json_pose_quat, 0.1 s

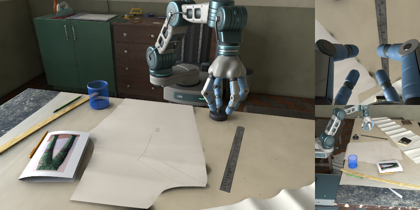R 569 173 128, 17 6 -98, 90 39 18, 50, tips 0 -34 157, 35 0 157, 0 35 157, -35 0 157. Camera 1291 112 512, -85 -19 -49, -22 98 1
{"arm": {"position": [0.569, 0.173, 0.128], "rotation": [0.055, 0.548, 0.831, 0.070], "gripper": 0.050, "thumb": [0.000, -0.034, 0.157], "index": [0.035, 0.000, 0.157], "middle": [0.000, 0.035, 0.157], "ring": [-0.035, 0.000, 0.157]}}

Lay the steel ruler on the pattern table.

{"arm": {"position": [0.603, 0.206, 0.105], "rotation": [0.023, 0.494, 0.868, 0.033], "gripper": 0.049, "index": [0.034, 0.000, 0.158], "middle": [0.000, 0.034, 0.158], "ring": [-0.034, 0.000, 0.158]}}
